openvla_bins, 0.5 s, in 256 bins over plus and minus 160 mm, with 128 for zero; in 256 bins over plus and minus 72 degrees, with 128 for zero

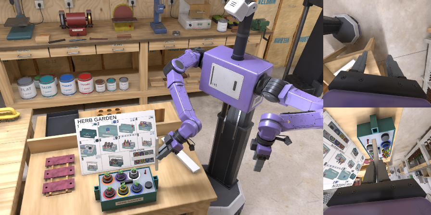R -12 225 1279, -70 66 28, 24 58 -78, 13. L 398 232 1141, -4 81 59, -23 56 -79, 54. Base. Camera 1152, 4 -81 -59

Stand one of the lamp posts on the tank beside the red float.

128 137 131 128 128 129 18 128 128 128 128 128 128 148 128 128 128
